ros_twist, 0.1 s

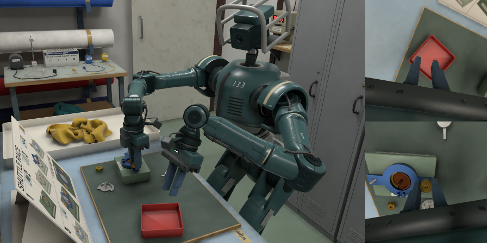R 503 22 80, -1 1 -100, -18 98 1, 21. L 508 296 148, 37 5 -93, 15 -99 1, 22. Base. Camera 847 957 659, -45 -80 -39, -88 48 3

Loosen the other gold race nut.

right_twist: {linear: {x: -0.001, y: -0.003, z: 0.001}, angular: {x: 0.01, y: -0.05, z: 1.78}}
right_gripper: {position: 0.013}
left_twist: {linear: {x: 0.000, y: 0.000, z: 0.000}, angular: {x: 0.00, y: 0.00, z: 0.00}}
left_gripper: {position: 0.022}
cmd_vel: {linear: {x: 0.000, y: 0.000}, angular: {z: 0.00}}
